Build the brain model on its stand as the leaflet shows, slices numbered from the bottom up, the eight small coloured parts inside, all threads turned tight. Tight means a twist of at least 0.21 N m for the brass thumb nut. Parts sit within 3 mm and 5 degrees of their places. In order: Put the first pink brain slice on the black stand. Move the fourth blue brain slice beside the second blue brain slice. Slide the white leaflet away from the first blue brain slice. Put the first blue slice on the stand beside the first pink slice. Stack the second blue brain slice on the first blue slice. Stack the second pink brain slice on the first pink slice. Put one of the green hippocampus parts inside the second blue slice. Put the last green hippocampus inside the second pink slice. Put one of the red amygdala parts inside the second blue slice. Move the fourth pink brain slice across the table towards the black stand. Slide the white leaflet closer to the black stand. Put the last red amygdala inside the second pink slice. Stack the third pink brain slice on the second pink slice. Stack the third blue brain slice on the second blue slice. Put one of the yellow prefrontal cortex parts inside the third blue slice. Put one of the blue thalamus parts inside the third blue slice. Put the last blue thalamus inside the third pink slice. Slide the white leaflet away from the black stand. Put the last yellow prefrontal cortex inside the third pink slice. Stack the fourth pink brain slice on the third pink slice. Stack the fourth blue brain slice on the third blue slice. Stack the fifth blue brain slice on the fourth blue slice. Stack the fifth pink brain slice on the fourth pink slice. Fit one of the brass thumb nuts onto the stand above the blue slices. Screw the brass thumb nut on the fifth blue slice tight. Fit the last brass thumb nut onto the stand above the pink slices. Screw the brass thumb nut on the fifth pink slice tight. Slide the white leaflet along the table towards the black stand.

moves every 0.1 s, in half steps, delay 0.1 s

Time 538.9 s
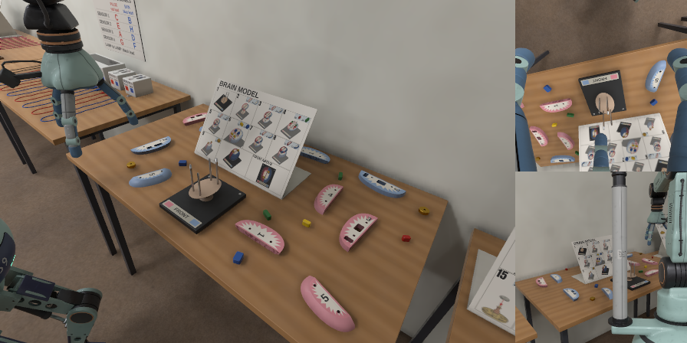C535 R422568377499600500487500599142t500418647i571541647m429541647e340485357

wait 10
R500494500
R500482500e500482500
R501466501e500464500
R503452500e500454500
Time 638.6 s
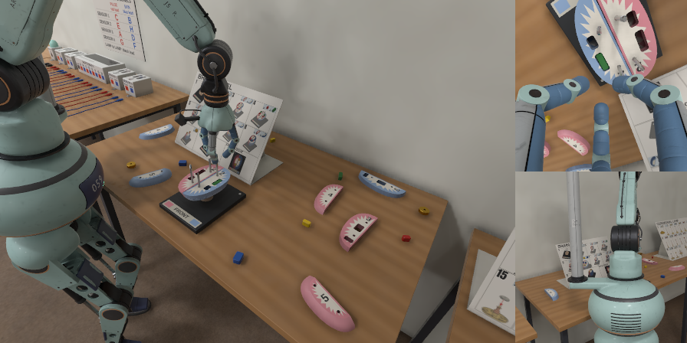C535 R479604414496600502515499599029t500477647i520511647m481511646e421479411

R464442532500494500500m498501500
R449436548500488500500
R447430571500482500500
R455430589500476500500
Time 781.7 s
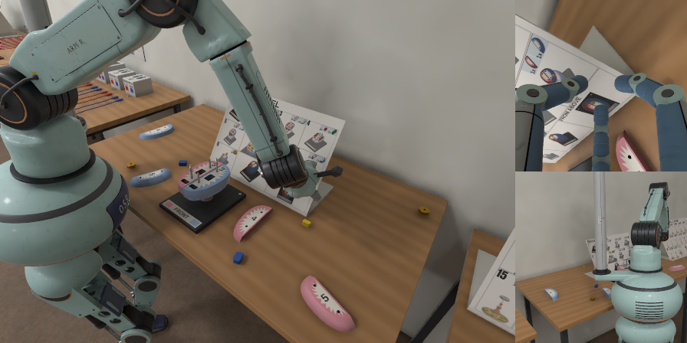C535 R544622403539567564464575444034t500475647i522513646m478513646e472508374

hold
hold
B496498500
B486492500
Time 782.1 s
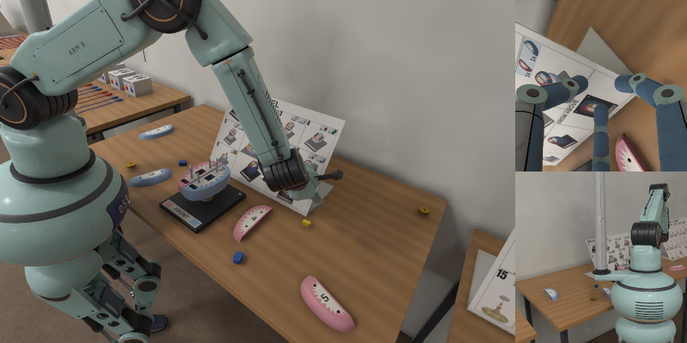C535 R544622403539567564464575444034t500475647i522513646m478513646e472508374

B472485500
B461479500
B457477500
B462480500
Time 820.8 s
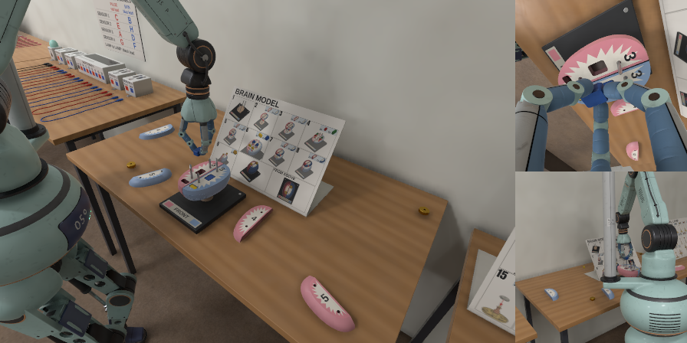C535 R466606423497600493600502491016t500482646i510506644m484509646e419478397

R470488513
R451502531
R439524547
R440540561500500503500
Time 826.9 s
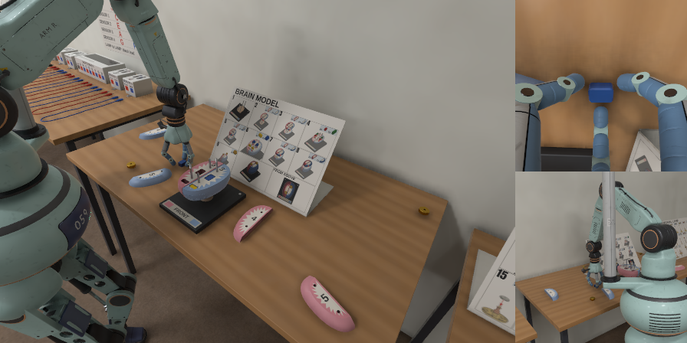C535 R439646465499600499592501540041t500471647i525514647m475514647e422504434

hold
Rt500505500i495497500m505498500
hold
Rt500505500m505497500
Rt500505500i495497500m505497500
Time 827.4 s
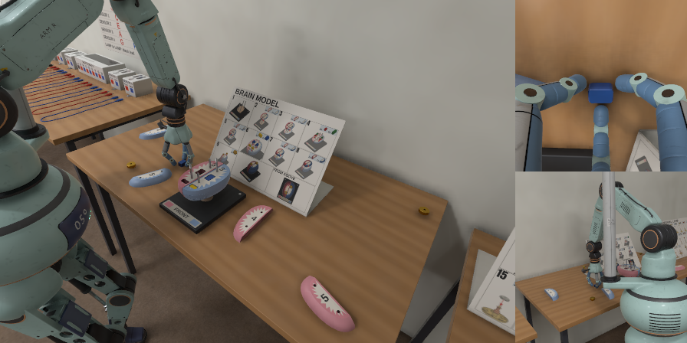C535 R439646465499600499591501540033t500475647i521512647m479513647e422504434

Rt500505500i495497500m505497500
Rt500505500i495497500m505497500
Rt500505500i495497500m505497500
Rt500503499i496498498m504498498
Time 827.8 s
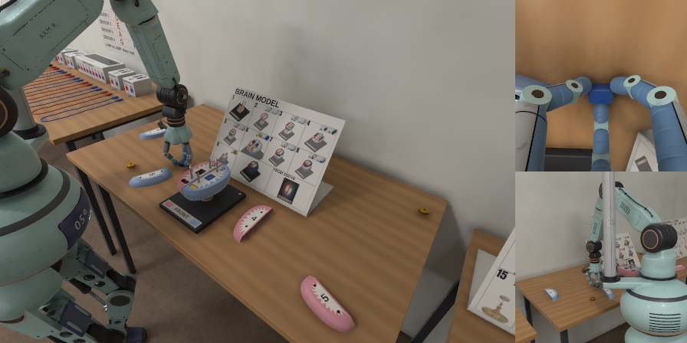C535 R439645465500600499591501540024t500480647i517510648m483510648e422504434

Rt500506497i492495495m508495495
Rt500509495i488493493m512493493
R500490500
R500468500t500508496
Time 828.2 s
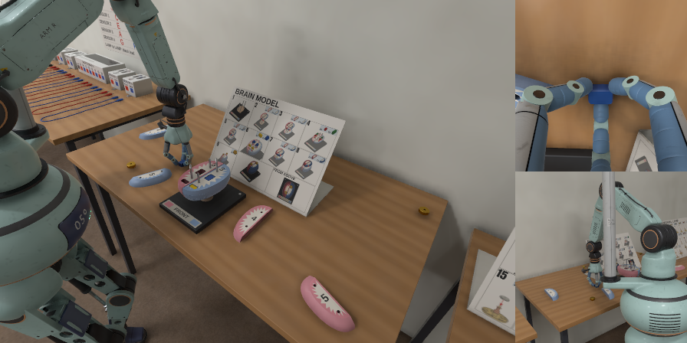C535 R439645465499600499591501540022t500481646i516509646m483510647e422504434

R499444489i489494495
R495424466
R500416441
R511416416499502501500
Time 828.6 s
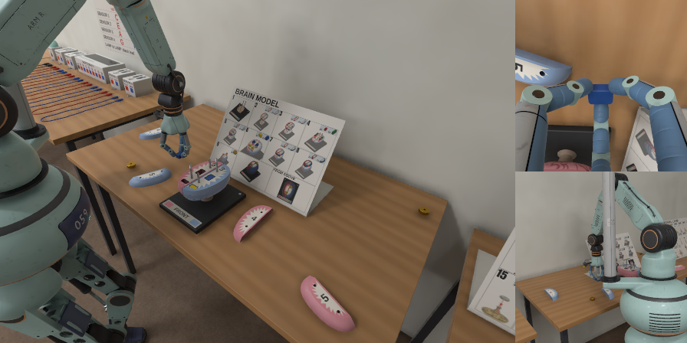C535 R438632461500600499591500540022t500481646i516509646m483510646e418495428

R530420403499504501500
R548422404499504501500
R563428409499504501500
R573434412499504501500
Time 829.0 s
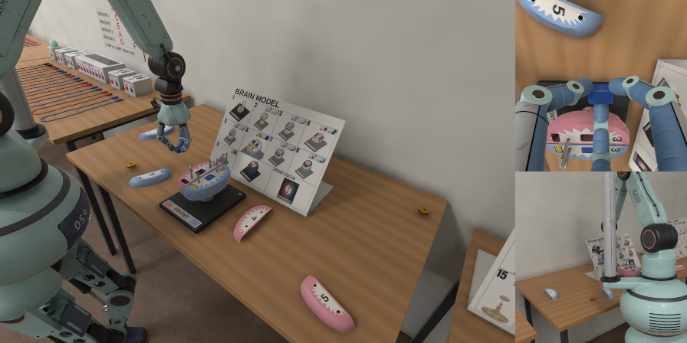C535 R446615441499600500592501538022t500481646i516509646m483510646e415480409

R574444421499504499500
R567458434499504499500
R552478448
R537500461
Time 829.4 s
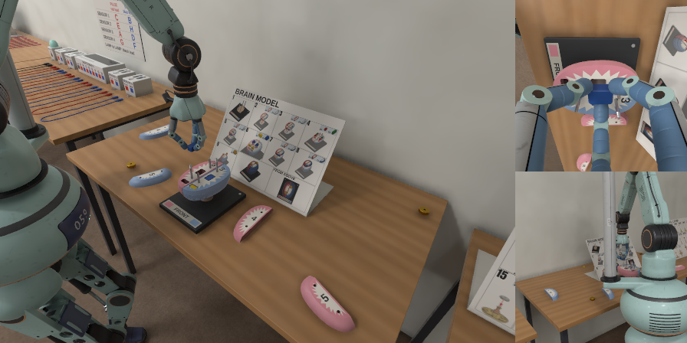C535 R460604425499600501593501536022t500481646i516509646m483510646e414474396

R520510478
R508508491
R501502499
hold
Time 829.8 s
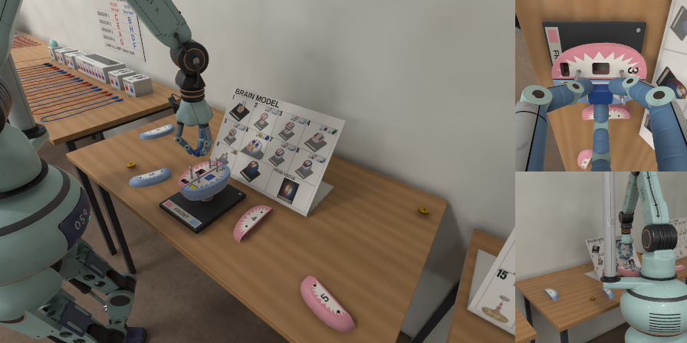C535 R464605421499600500593501536022t500481646i516509646m483510646e417475394

hold
R503518500497504503500i489495495
R504536501496506504500
R506550503
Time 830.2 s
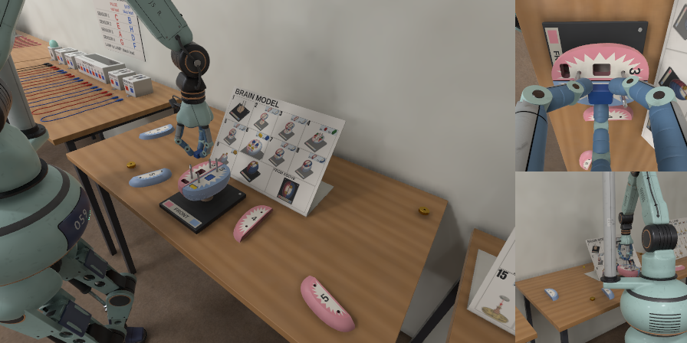C535 R464608421497600499594503534022t500481646i516509646m483510646e418476394

R501556501
R499552499
R499542499
R500526500
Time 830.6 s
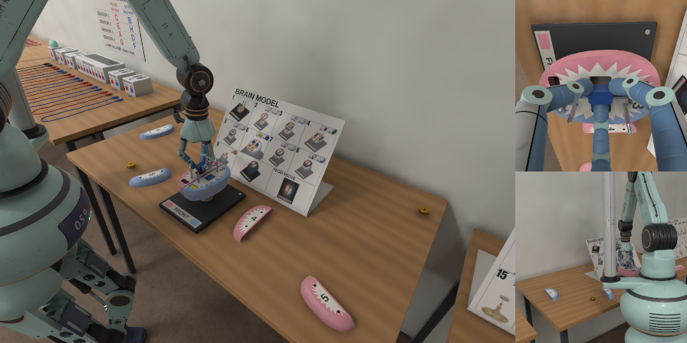C535 R465620421497600498594504533022t500481646i516509646m483510646e427483399

R500512500
R500504500
R500504500
hold
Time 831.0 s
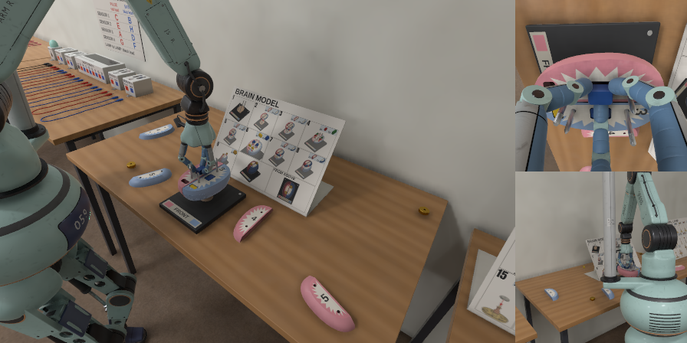C535 R465621421497600498594503533021t500480646i516509646m484509646e427484399

hold
R500484500
R500464500
R500446500
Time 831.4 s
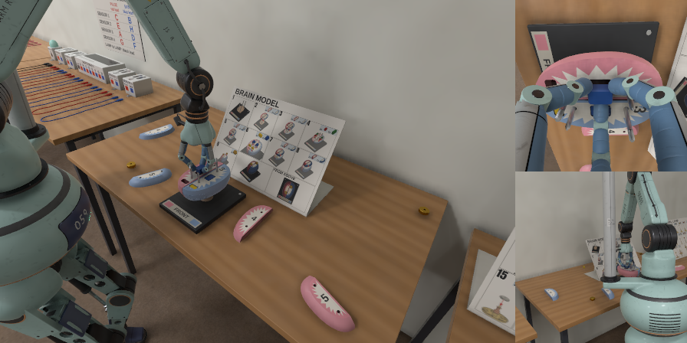C535 R465618421497600498594503533022t500480646i516509646m484509646e425482398

R500438500
R500448500
R500464500
R500482500
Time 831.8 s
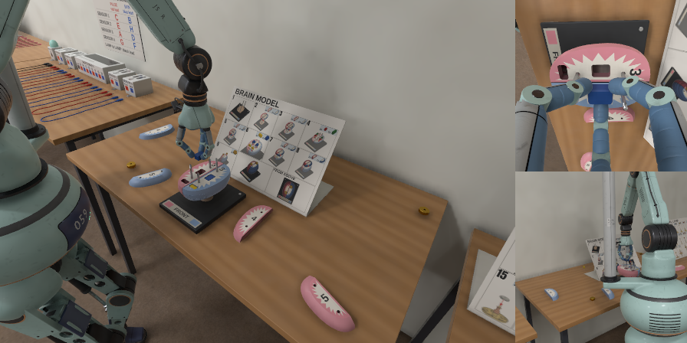C535 R465607421497600498594503533022t500480646i516509646m484509646e420477395

hold
hold
hold
R500516497503500500500
R500534494505500497500
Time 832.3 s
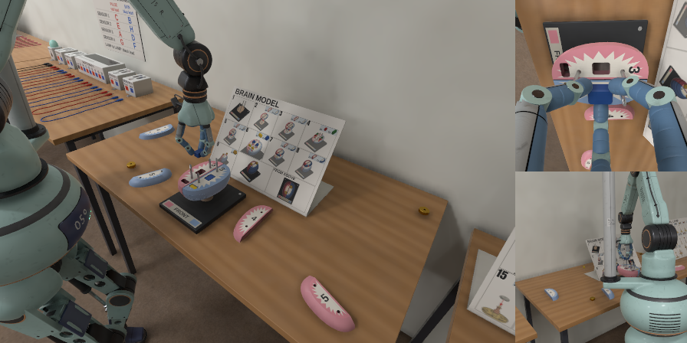C535 R465606421497600498594503533022t500480646i516509646m484509646e418476395

R500550497
R500556500
R500550500
R499540499
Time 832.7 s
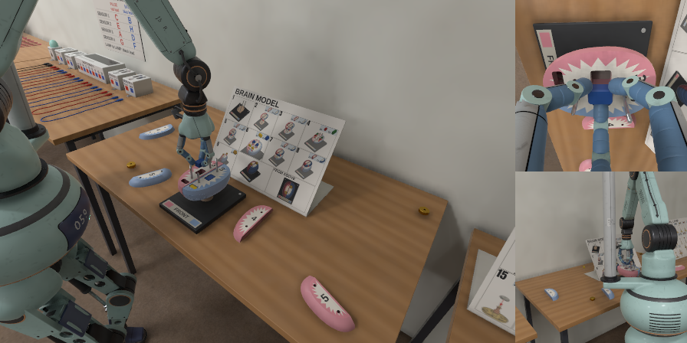C535 R465617421498600501594502533022t500480646i516509646m484509646e425482398

R499524499
R500510500
Ri488496495m510494495
R500504500
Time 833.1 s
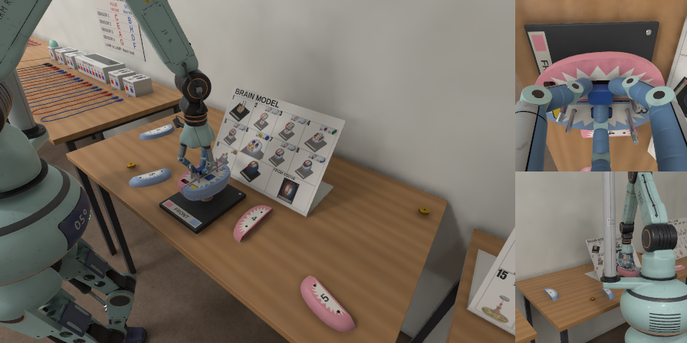C535 R465621421498600501594501533021t500480646i516509646m484509646e427484398

hold
hold
R500486500
R500466500501500501500
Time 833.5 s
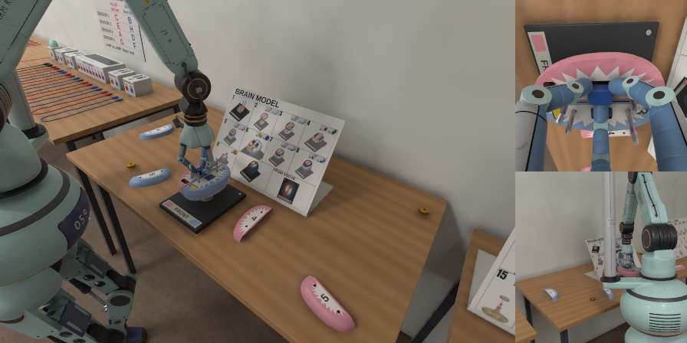C535 R465621421499600501594501533021t500480646i516509646m484509646e427484398

R500446500
R500438500
R500448500
R500466500
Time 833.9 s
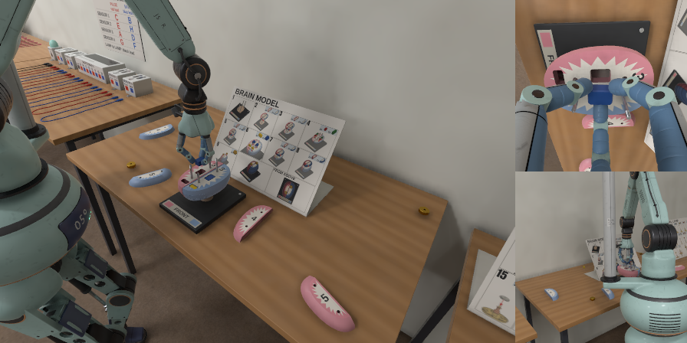C535 R465610421498600502594501533022t500481646i515509646m483509646e419477394

R503482500
hold
R500500500
hold
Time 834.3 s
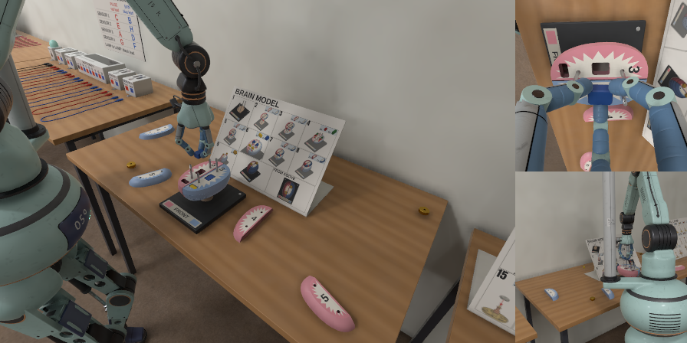C535 R465606421498600501594502533022t500481646i515509646m483509646e418476394

R500502500
R500516500501498499500
R501534499503496497500
R501548499501496499500
R500554500
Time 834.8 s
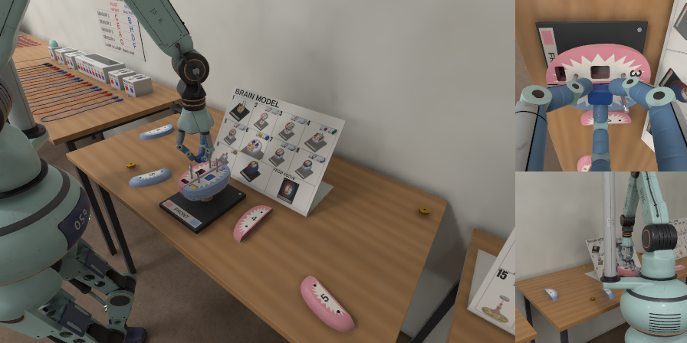C535 R465611421499600502594500535022t500481646i515509646m483509646e420477394

R499552501i490494495
R500540500
R500522500
R500508500
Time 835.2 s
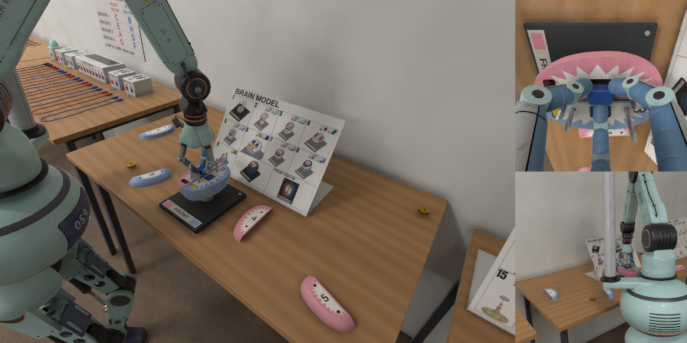C535 R465621421499600502594500535021t500481646i516509646m483509646e427483398

hold
hold
R500486500
R499466499
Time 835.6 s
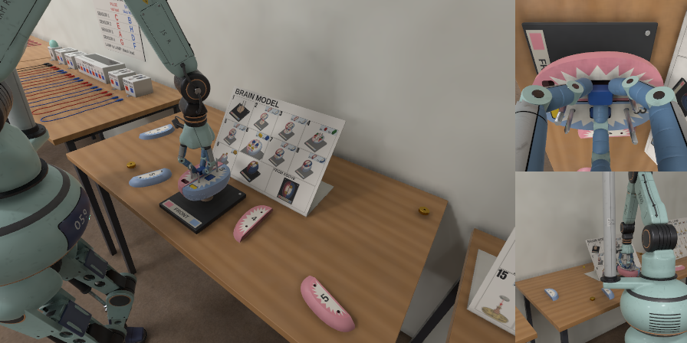C535 R465621421499600502594500535021t500481646i516509646m483509646e427483398

R500448500
R500442500
R500450500
R500466500
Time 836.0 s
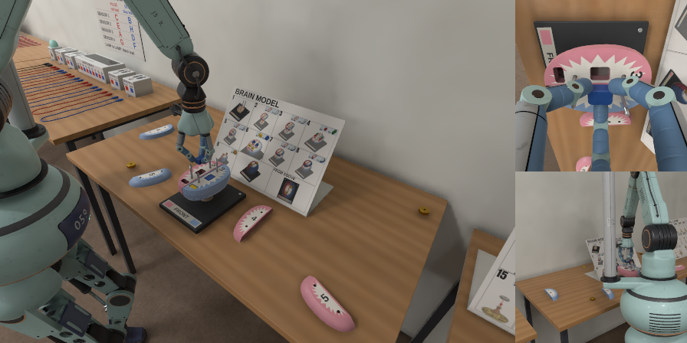C535 R465609421499600502594500535021t500481646i516509646m483509646e419477394

R500482500
hold
hold
hold
R497514506497502500500
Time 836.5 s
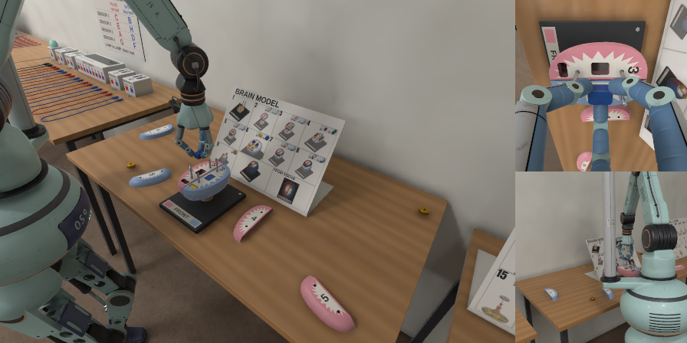C535 R465607421499600502594500535021t500481646i516509646m483509646e418476393

R495528509494502500500
R495542506494502500500
R497550503
R499548501
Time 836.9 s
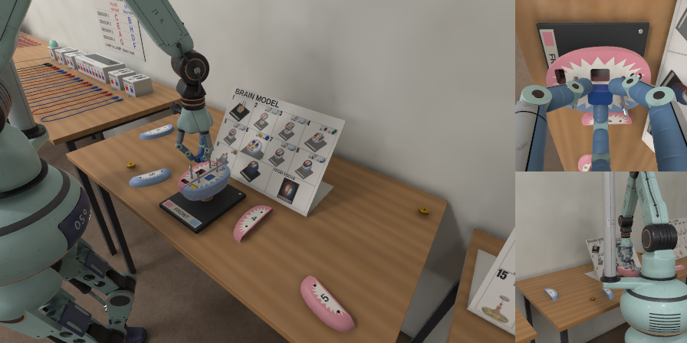C535 R464612422499600499594501534021t500481646i516509646m483509646e421479396

R500538500
R500522500
R500512500i489495495m511495496
R499508499
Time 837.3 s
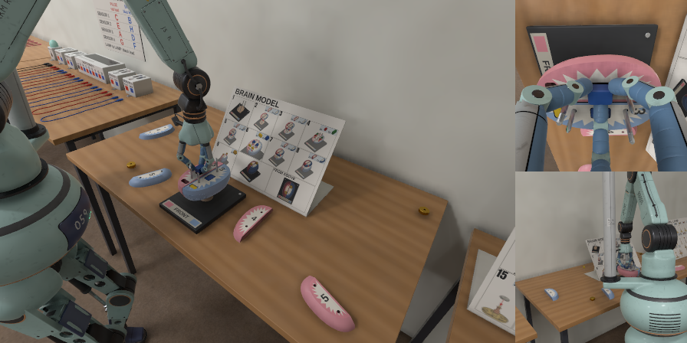C535 R464620422499600499594501534021t500481646i516509646m483509646e426483399

R499506499
R500504500
hold
hold
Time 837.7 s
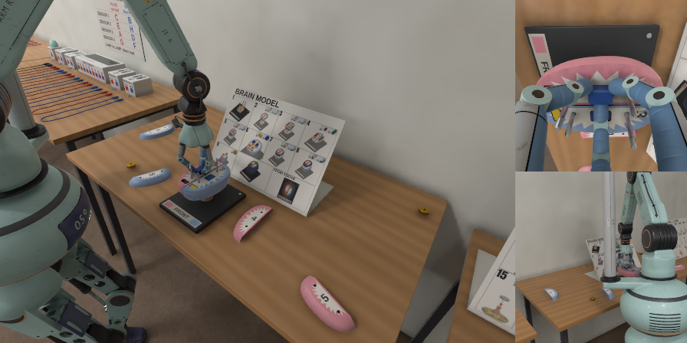C535 R464622422499600499594501534022t500481646i516509646m483510647e427484400

Rt500504499i494497498m506497498
Rt500499500i499500500m501500500
Rt500498500i502501500m498501500
R500498500t500496500i504502500m496502500
R500486500
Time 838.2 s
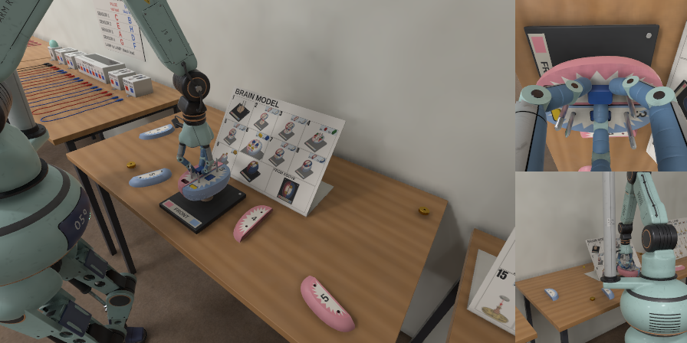C535 R464621422499600499594501534024t500479646i516509647m482510647e427484400

R500468500t500498500
R500448500i502502500m499501500
R500438500i502501500
R500440500t500499500
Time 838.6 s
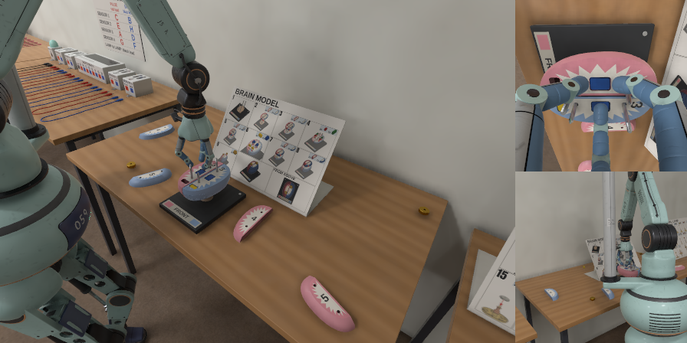C535 R464615422499600499594501534031t500476646i520511647m479512647e423480397

R500450500
R501470501
hold
R500500500
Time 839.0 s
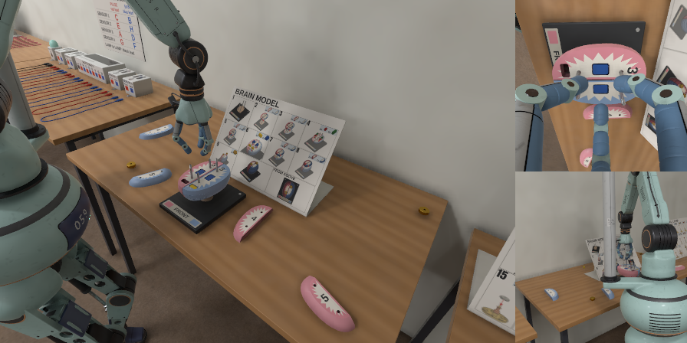C535 R464604422499600499594501534033t500475646i521512647m479512647e416475394

hold
R499498501500498500500t500494500i505503500m495503500
R498490511497494497500t500489500i510506500m490506500
R497480524494488495500
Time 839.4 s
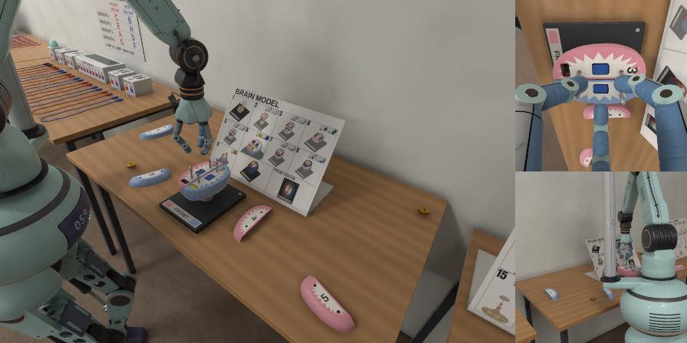C535 R464604422499600499594501535034t500474646i522513647m478512647e416475394

R492482541485474489500
R488490556476458484500
R484498566469448480500
R483504570464444481500
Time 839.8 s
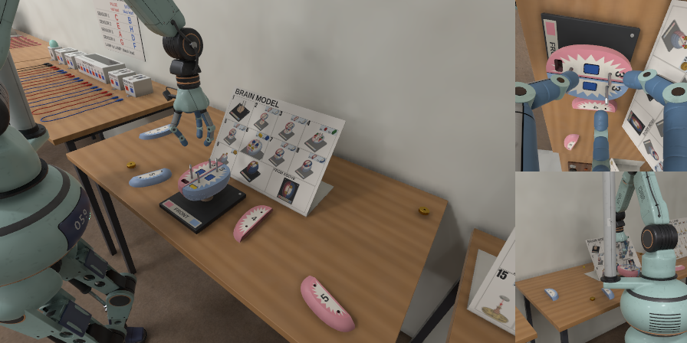C535 R462601430508599489585499552055t500465646i531518647m469518647e412474399

R481506572460442485500
R480510571455444487500
R483512570453444490500
R484514569450446493500
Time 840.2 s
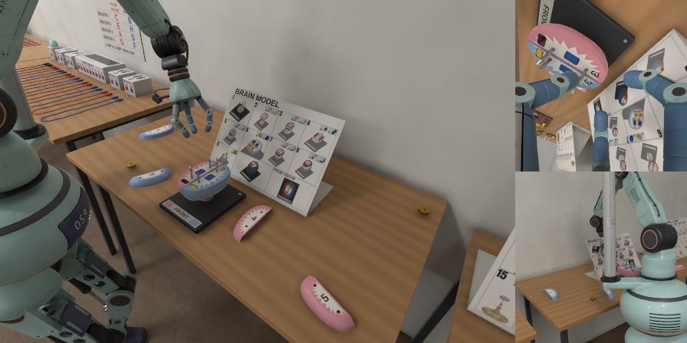C535 R459602444529590468556511582055t500464646i531518647m469518647e410480415

R485514567447450496500
R487516569443452497500
R491518570439456502500
R495520568438460503500
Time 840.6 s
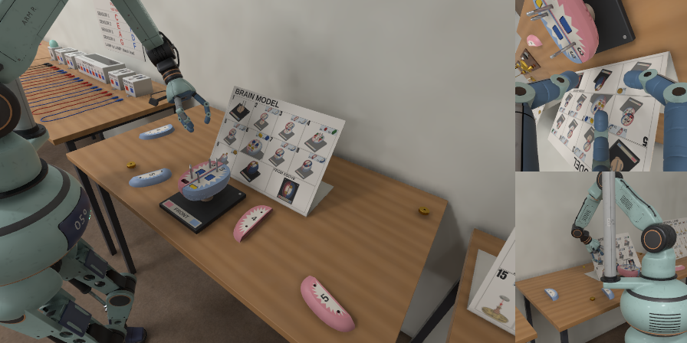C535 R456604460549570448519549585055t500464646i531518647m469518647e406499440

R499522567437462505500
R502522566435466506500
R509524567435472509500
R516528566438476509500
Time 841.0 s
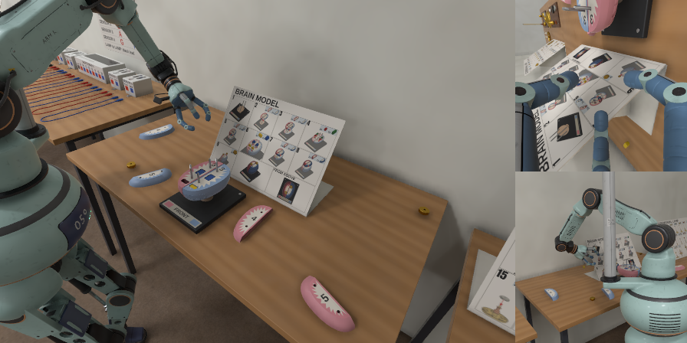C535 R457608475562544435497584554055t500464646i531518647m469518647e402524456

R522530557447482509500
R521530546456488507500
R520532531472492504500
R517532520485496502500
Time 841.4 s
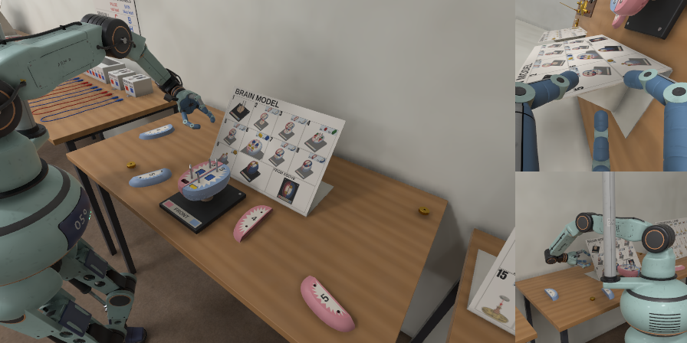C535 R460613486567525430487597522055t500464646i531518647m469518647e401545462

R510520509
R504508501
hold
hold
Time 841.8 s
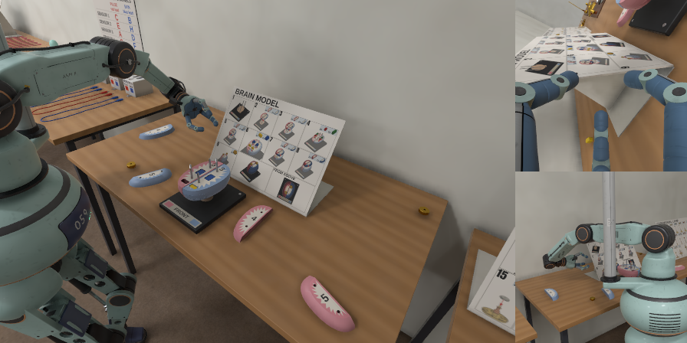C535 R462617489568521430485598515055t500464646i531518647m469518647e401555463

R515500489
R530500476
R539500468
R543500466
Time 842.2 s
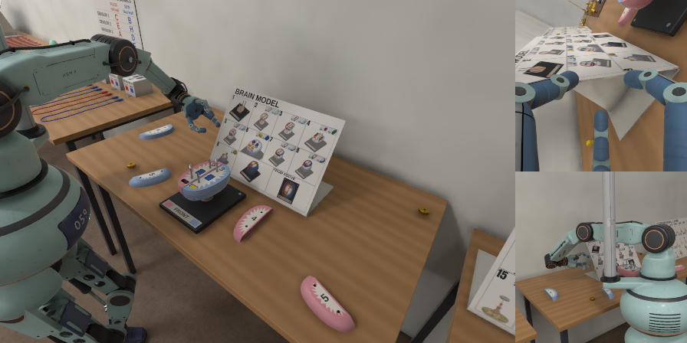C535 R465617486568521430486598515055t500464646i531518647m469518647e403553462

R545500465
R542500468
R532500473
R523500480
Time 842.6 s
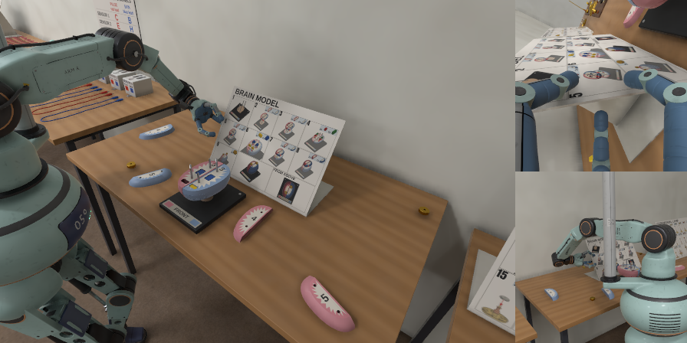C535 R475617478568521430485598515055t500464646i531518647m469518647e410548459

R512500489
R505500497
hold
hold
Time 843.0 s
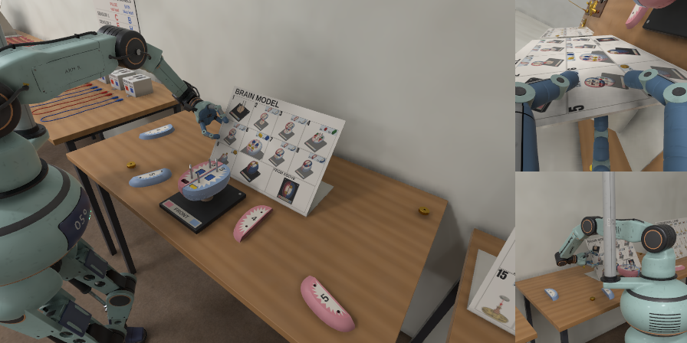C535 R478617476568521430485598515055t500464646i531518647m469518647e412547458

Rt500504501i495497500m505497500
hold
Rt500505500m505497500
Rt500506500i495497500m505497500
Rt500506500i495497500m505497500
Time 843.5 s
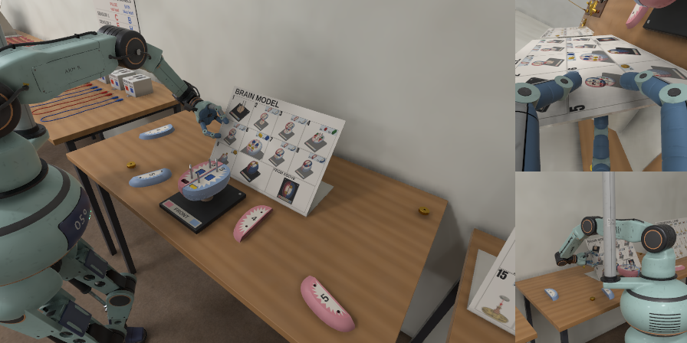C535 R478617476568521430485598515045t500469647i527515647m474515647e412547458

Rt500506500i495497500m505497500
Rt500506500i495497500m505497500
Rt500506500i495497500m505497500
Rt500506500i495497500m505497500
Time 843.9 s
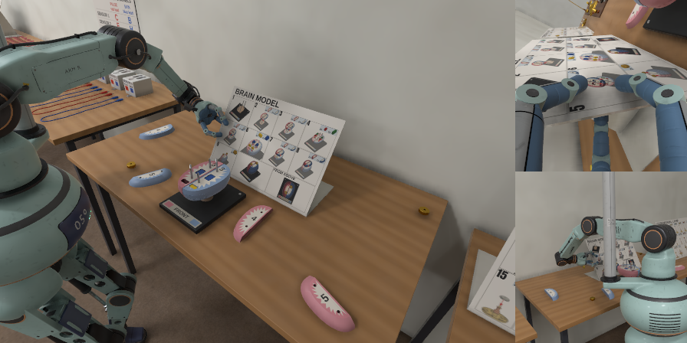C535 R478617476568521430485598515033t500476647i522512647m479512647e412547458

Rt500506500i495497500m505497500
Rt500506500i495497500m505497500
Rt500506500i495497500m505497500
Rt500506500i495497500m505497500
